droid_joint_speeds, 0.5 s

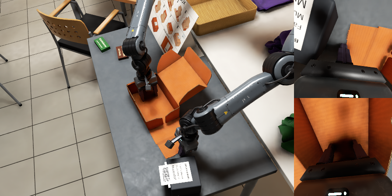R joints 57 25 -86 61 -60 -15 -136, 526 -175 16, 3 12 -99, 96 -28 0, 59. L joints 47 10 -48 38 -51 -43 -115, 614 148 16, 18 -6 -98, -27 -96 1, 0. Torso joints 510. Base. Camera 959 528 1052, -32 -53 -79, -77 63 -11

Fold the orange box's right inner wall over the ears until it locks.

[0.00, 0.01, 0.00, 0.01, 0.00, 0.00, 0.00, 0.38, -0.02, 0.04, 0.33, 0.19, -0.42, 0.07, 0.13, 1.00, -0.001, 0.000, 0.000, 0.000]
